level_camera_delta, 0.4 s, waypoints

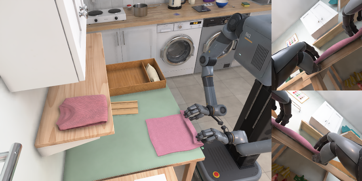R 275 874 777, -89 42 -19, -41 -91 -8, 22, tips 17 29 123, 25 67 124, 6 67 124, -13 40 66. L 307 873 614, -90 41 -14, 40 91 8, 23, tips 17 -29 123, 25 -68 124, 6 -69 124, -13 -40 66. Base. Camera 1699, -3 64 77, 100 5 0

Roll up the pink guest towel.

R502499501500500498490t500504500i500493500m500492499r500501501 L502498501501500498477t500495500i500509500m500509500r500500501 B500500500
